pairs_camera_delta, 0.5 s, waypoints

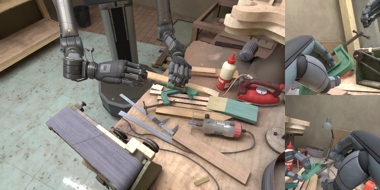R -19 -75 763, 73 27 63, 67 -13 -73, 56, tips 18 19 148, 25 92 149, 4 92 149, -14 92 145, -33 95 130. L 137 -50 885, -27 96 -10, -22 4 97, 20, tips 18 -37 148, 24 -76 148, 5 -74 149, -15 -72 144, -33 -73 129. Camera 1495, -7 -66 -75

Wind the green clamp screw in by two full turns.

R: position x=+0 y=+5 z=+9 rotation rx=-49.9 ry=-10.1 rz=-16.5 grip=+1 thumb thumb_x=+0 thumb_y=+0 thumb_z=-1 index index_x=+0 index_y=-1 index_z=+0 middle middle_x=+0 middle_y=+1 middle_z=+0 ring ring_x=+0 ring_y=+0 ring_z=+0 little little_x=+0 little_y=+0 little_z=+0 | L: position x=+0 y=-2 z=-1 rotation rx=+0.2 ry=+0.2 rz=-0.2 grip=-15 thumb thumb_x=+1 thumb_y=-30 thumb_z=-11 index index_x=+1 index_y=+17 index_z=-6 middle middle_x=+0 middle_y=+6 middle_z=-3 ring ring_x=+1 ring_y=+1 ring_z=-1 little little_x=+0 little_y=+0 little_z=+0
